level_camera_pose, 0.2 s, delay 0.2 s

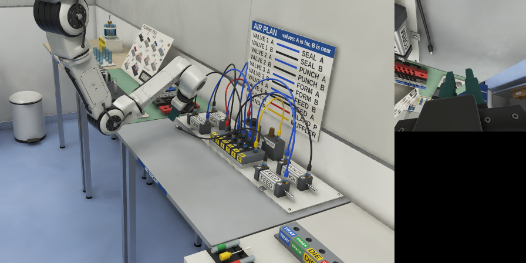R -56 649 1544, -32 83 46, -52 26 -82, 20. Base. Camera 1615, 2 42 91, 100 -5 0
R486662636468583546448526418020 B500500500

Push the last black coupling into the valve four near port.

R486665637457578546438511422020
